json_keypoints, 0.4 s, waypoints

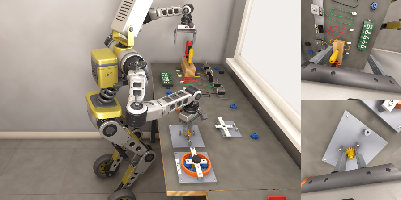R 217 -444 32, 0 0 -100, -91 -42 0, 28. L 499 129 270, 1 0 -100, -92 39 0, 110. Base. Camera -356 -1249 773, 36 78 -51, 92 -39 4
{"right": {"points": [216.9, -444.0, 152.2, 239.0, -434.0, 32.3, 195.2, -454.4, 32.2]}, "left": {"points": [498.5, 128.3, 390.4, 439.4, 154.2, 270.1, 559.1, 103.5, 270.7]}, "base": [0.0, 0.0, 0.000]}

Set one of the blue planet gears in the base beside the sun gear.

{"right": {"points": [216.9, -443.9, 163.2, 239.9, -433.6, 43.2, 194.2, -454.9, 43.2]}, "left": {"points": [498.7, 128.1, 390.7, 439.6, 154.0, 270.4, 559.4, 103.3, 271.0]}, "base": [-0.2, 0.0, 0.000]}
